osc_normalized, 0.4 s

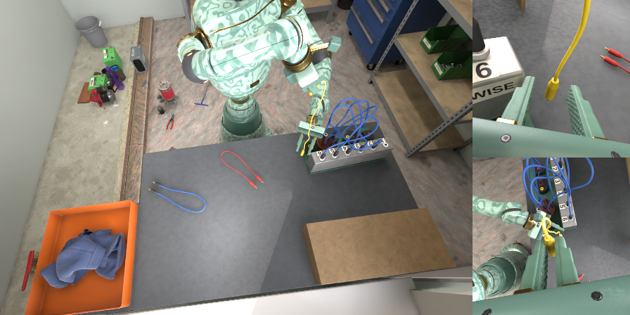R 561 -116 500, 20 44 -87, 91 -42 0, 11. L 579 -68 86, 44 -76 -49, -87 -50 0, 40. Base. Camera 841 -555 1028, -40 22 -89, 60 80 -7

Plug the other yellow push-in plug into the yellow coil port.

[0.000, 0.000, 0.000, 0.000, 0.000, 0.000, 0.99, -0.001, -0.002, -0.004, 0.007, -0.017, 0.000, 0.99, 0.000, 0.000, 0.000]
